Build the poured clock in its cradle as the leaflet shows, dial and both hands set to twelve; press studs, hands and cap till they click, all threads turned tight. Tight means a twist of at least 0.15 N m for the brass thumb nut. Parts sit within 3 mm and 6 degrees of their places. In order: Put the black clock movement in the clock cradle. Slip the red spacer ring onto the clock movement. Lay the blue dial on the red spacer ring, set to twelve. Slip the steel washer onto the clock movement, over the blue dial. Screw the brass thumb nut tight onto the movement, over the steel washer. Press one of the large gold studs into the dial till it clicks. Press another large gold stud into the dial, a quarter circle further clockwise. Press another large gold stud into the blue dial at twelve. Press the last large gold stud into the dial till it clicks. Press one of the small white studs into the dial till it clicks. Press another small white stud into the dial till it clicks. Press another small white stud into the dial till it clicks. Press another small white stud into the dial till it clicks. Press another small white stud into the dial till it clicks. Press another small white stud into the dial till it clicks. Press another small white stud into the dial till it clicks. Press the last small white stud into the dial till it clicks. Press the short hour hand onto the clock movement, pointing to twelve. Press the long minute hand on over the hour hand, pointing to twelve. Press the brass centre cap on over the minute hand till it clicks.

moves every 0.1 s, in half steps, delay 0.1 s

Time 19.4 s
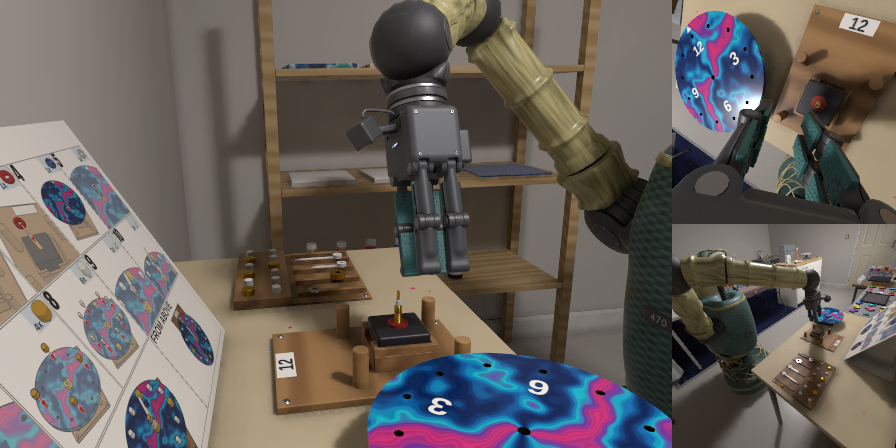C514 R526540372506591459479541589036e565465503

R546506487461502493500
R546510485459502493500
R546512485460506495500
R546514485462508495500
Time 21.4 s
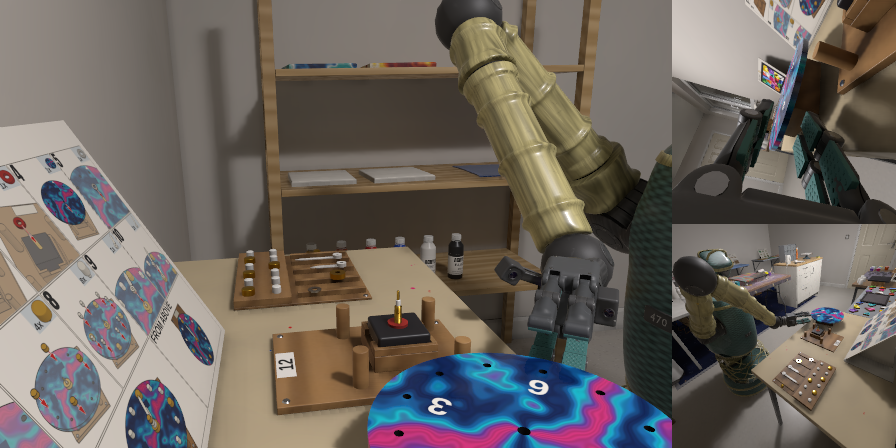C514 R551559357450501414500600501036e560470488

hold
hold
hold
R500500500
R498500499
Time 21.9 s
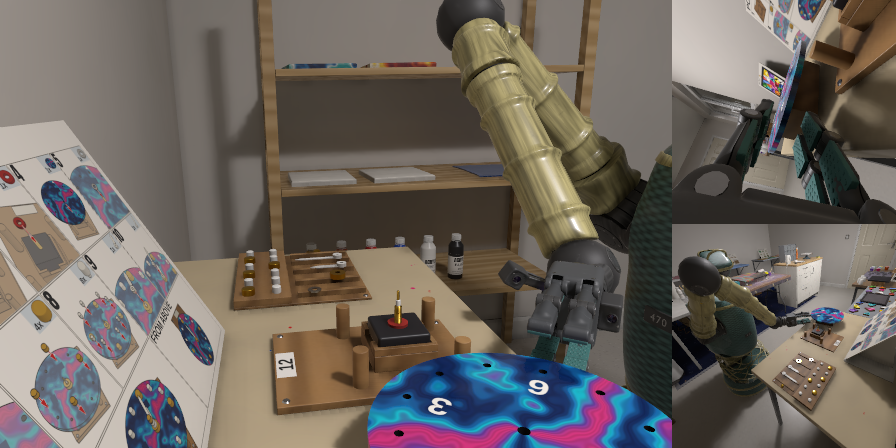C514 R551559357448500415500600501036e560470485

R491502490
R487502480
R483502473
R481498474
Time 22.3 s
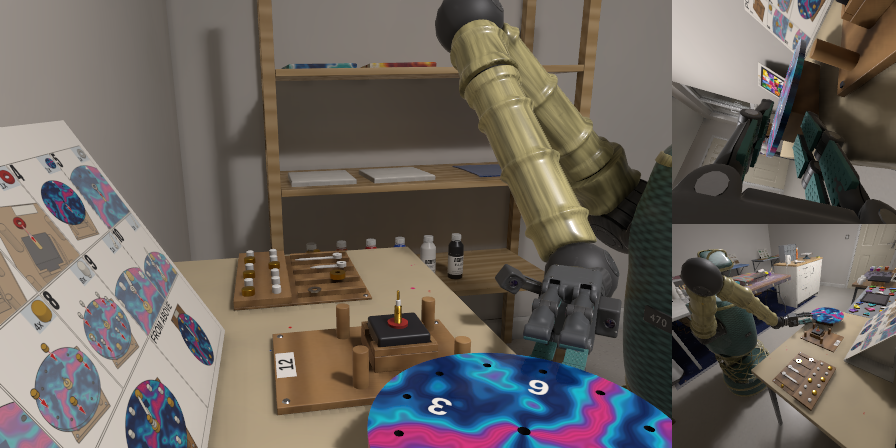C514 R549559354448500414500600501036e560471483

R485500479
R488500484
R494500491
R497500495
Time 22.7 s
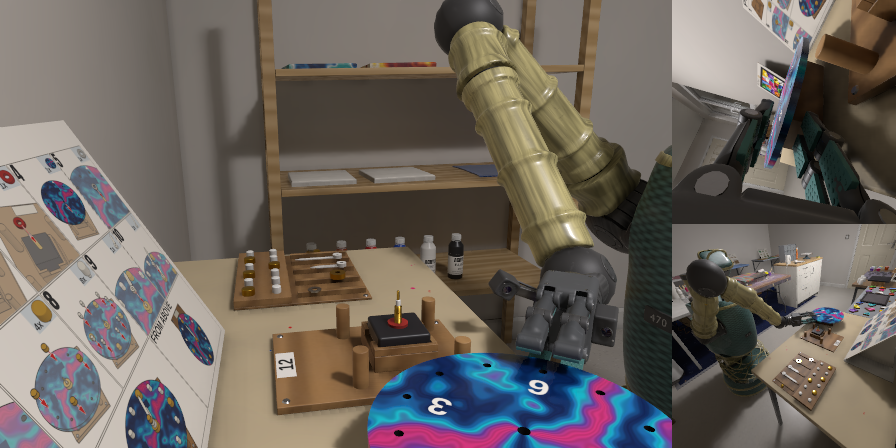C514 R546559350448500414500600501036e559472481

hold
hold
R500498500500502500464
hold
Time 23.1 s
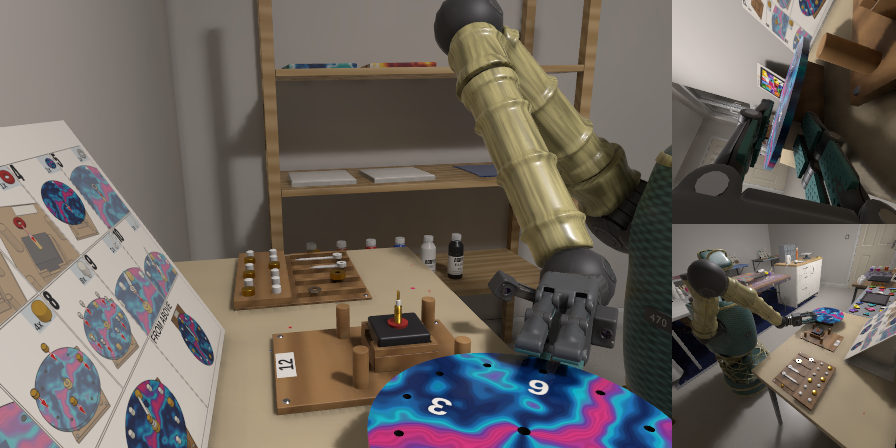C514 R545559350448500415500600501036e559473480

hold
hold
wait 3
R500496500498500500500
R500492500497502503500
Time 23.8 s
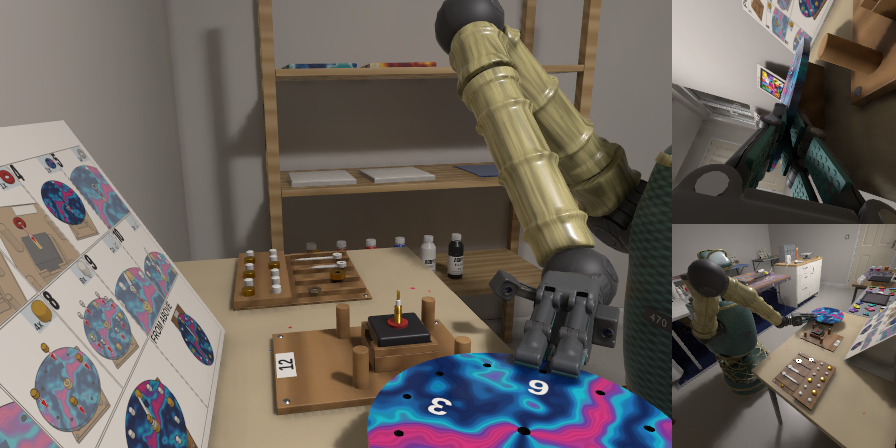C514 R545559349447500415500600500008e559472480

R498480500495514503500
R499470502497526503500
R499460506497532503500
R497454515499534502500
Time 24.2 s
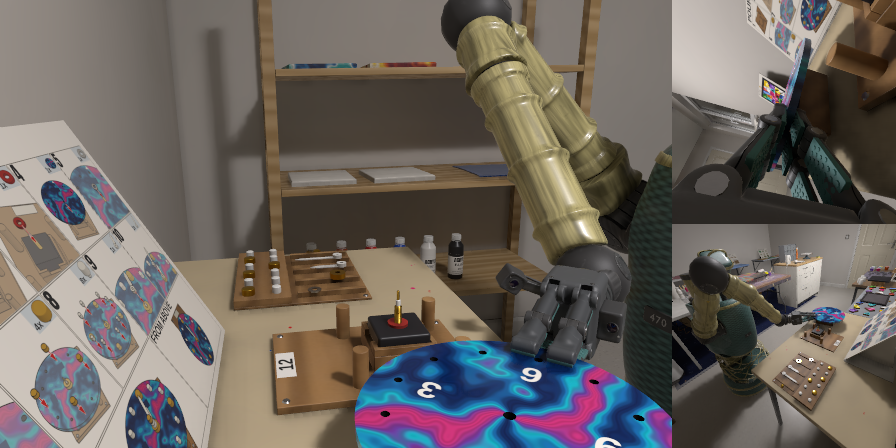C514 R545556350439498421499600499008e563470477

R495452530499534502500
R496454544499534502500e554460495
R493464559499534502500
R493476565499534502500
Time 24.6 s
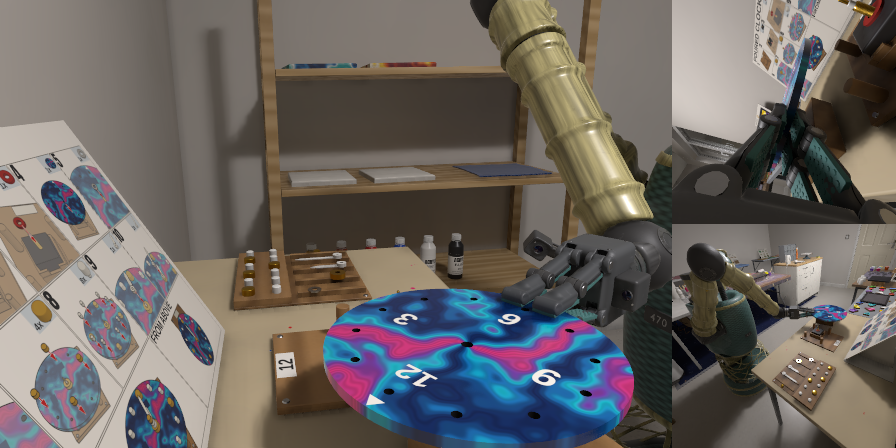C514 R544546356421498438498600499008e574461474

R493488565499534502500
R492498563499536502500
R494504553499536502500
R494510545499534502500
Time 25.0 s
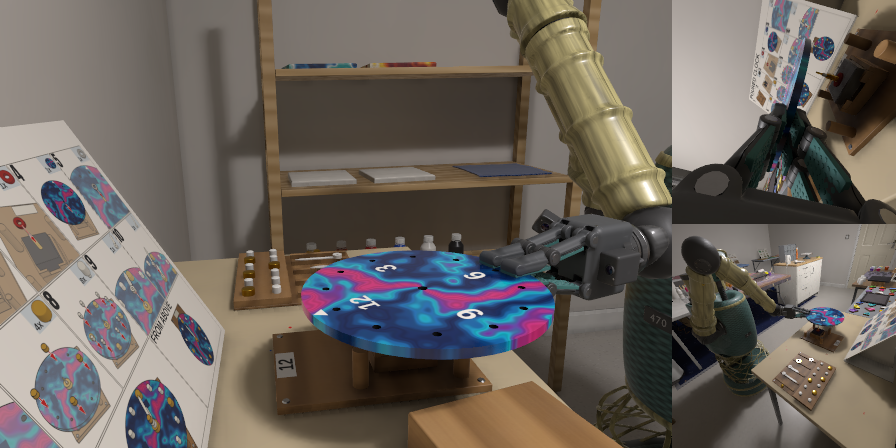C514 R542544370408498460498600499008e580457473

R496512534499534502500
R498514525500532502500
R501510514500520502500
R501506506
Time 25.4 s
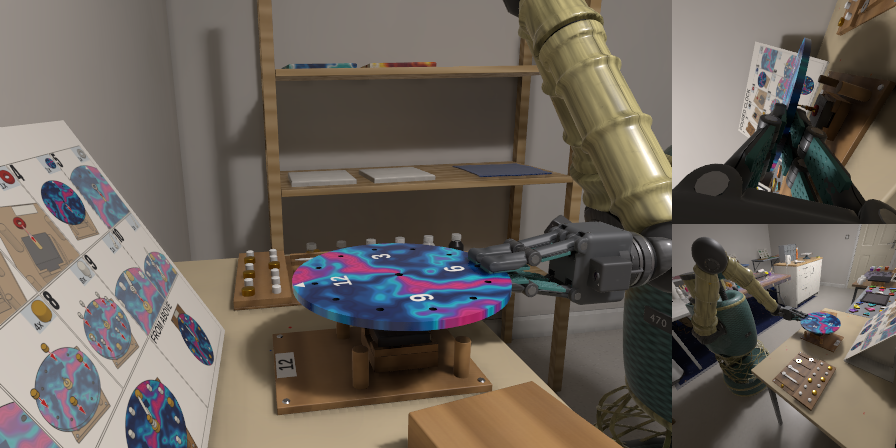C514 R542547378401498484498600500008e581459466

hold
R500502500
R500500500
hold
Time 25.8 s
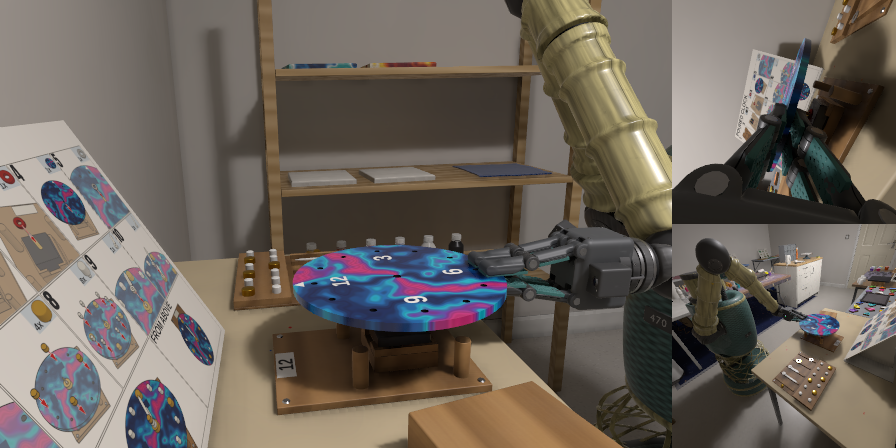C514 R542548379401498487498600500008e581459464

hold
R501504498499502502500
R501510496
R501518498
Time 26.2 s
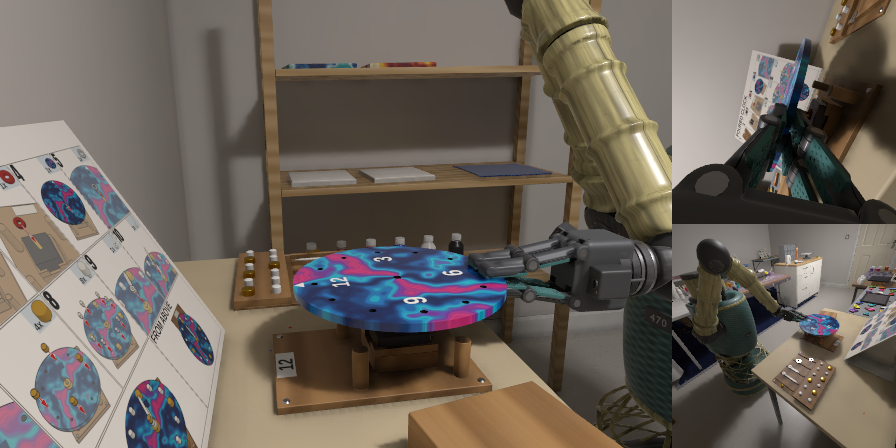C514 R542548379401497488497600499008e581460463

R502520500499500504500
R502520500
R500518500
R500514500
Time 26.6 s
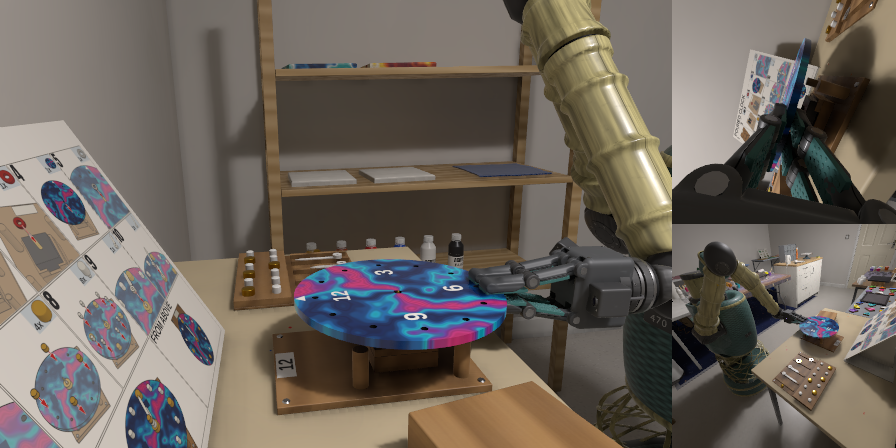C514 R542553378401496488496600499008e580462459

R500512500
hold
hold
hold
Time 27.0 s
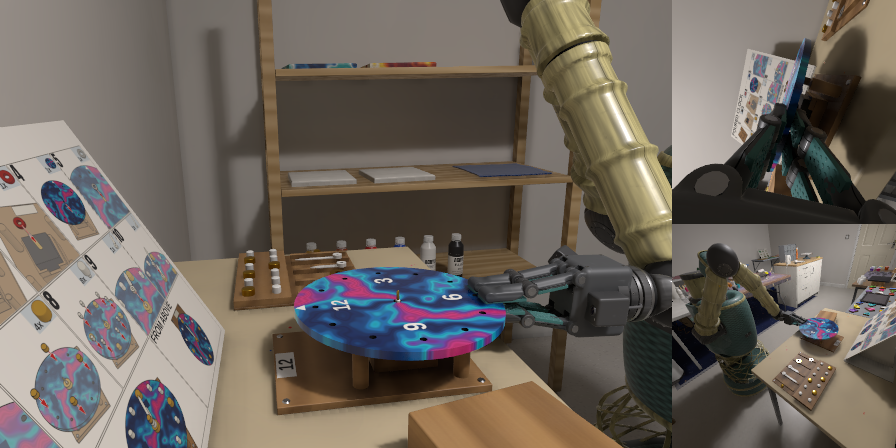C514 R542555378401496488496600499008e579463457

R500506500
R500514500
R500516500
R502512500
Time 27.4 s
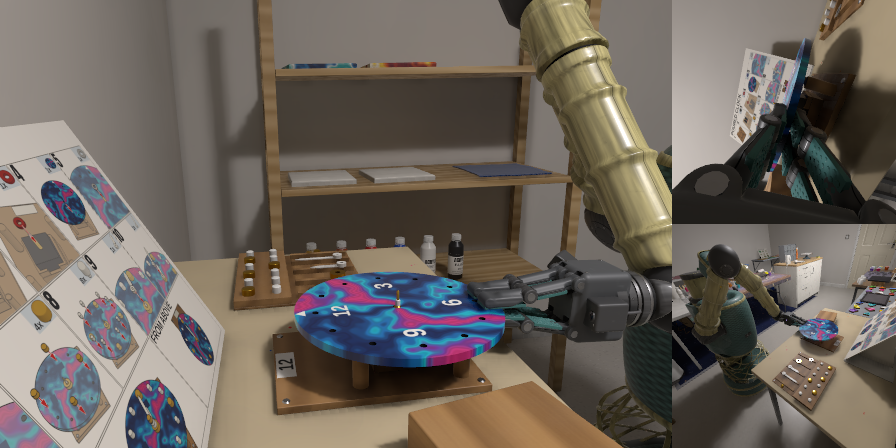C514 R542557378401496488496600499008e578464456

R502508500
R500504500500500500524
R500500500501500496500
R502500501503500493500
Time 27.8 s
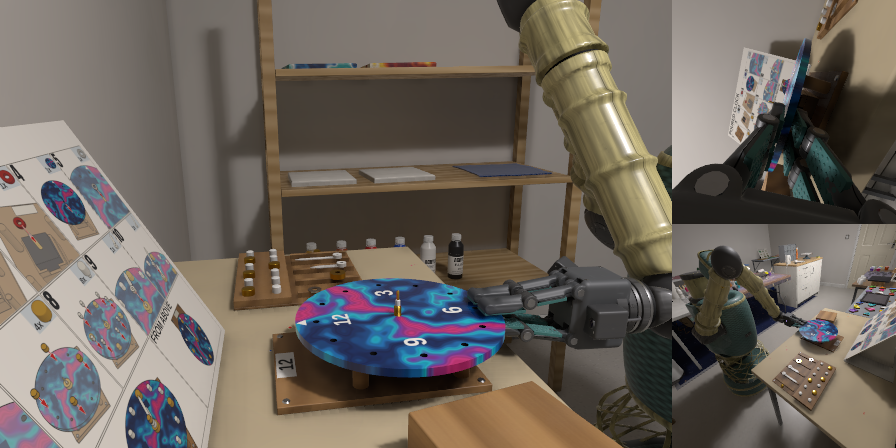C514 R542559378401497488497600499020e578465455

R513500501e507492504
R527500502501500498500e513492495
R542500505
R549498507
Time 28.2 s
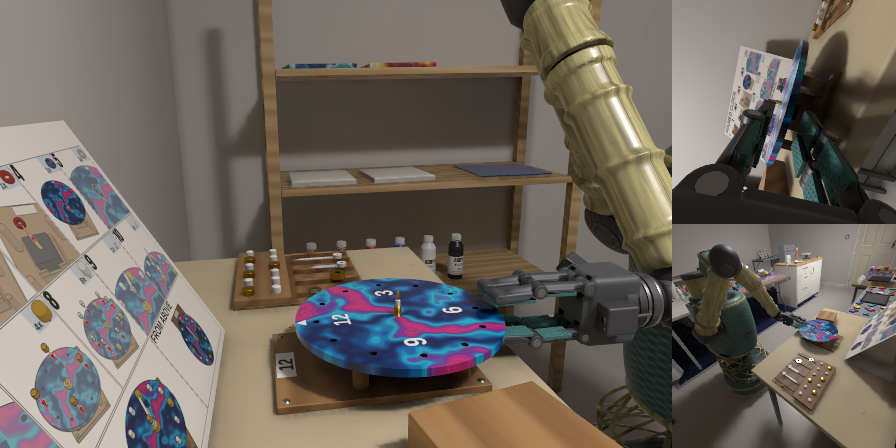C514 R546559379401500488500600501032e579464455

R536490506
R517482502498498499500
R503476505494488491500
R498472509492476483503
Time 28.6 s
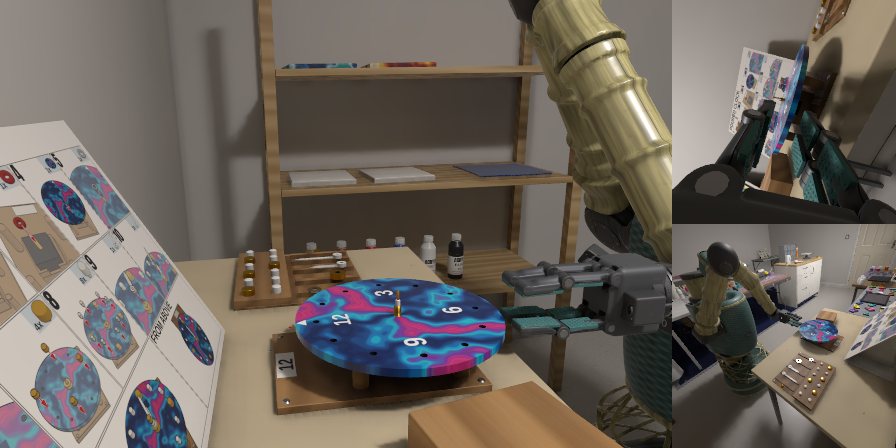C514 R552556380401501486501600499032e581462456

R491468514491470479500
R482468519491468479500
R474470522493468481500
R471474523494466483500
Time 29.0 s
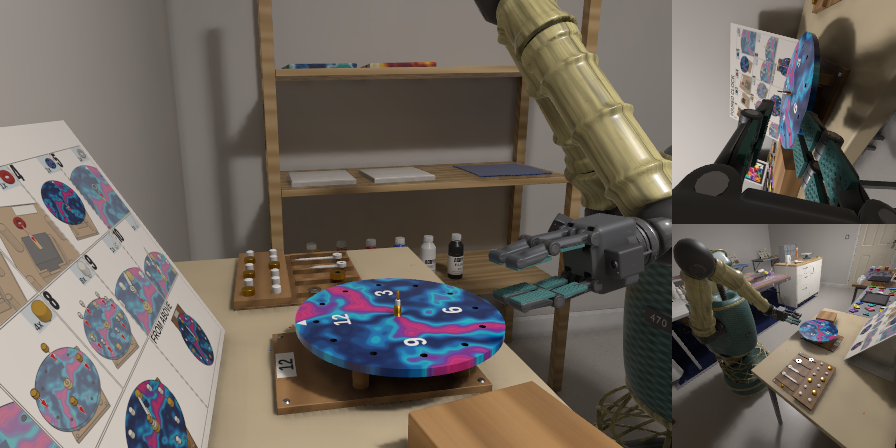C514 R550550383407513465516599495035e575459481

R466480522494464483500
R465484525496464482500
R465486525496462484500
R464488523497462486500
